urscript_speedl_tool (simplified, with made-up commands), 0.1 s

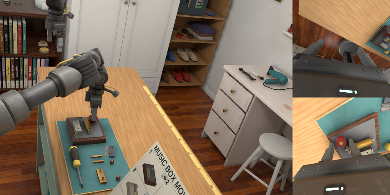R -78 835 1177, 0 100 0, 17 0 -99, 46. L -321 631 1413, 0 100 0, 59 0 -81, 110. Base. Camera 910, 10 51 86, 98 -20 0

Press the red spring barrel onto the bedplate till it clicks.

right: speedl(in_tool([-0.002, -0.001, 0.031, 0.00, 0.00, 0.00]), a=5)
right: rq_move(147)
left: speedl(in_tool([0.000, 0.000, 0.000, 0.00, 0.00, 0.00]), a=5)
left: rq_move(0)
set_base([0.000, 0.000, 0.00])
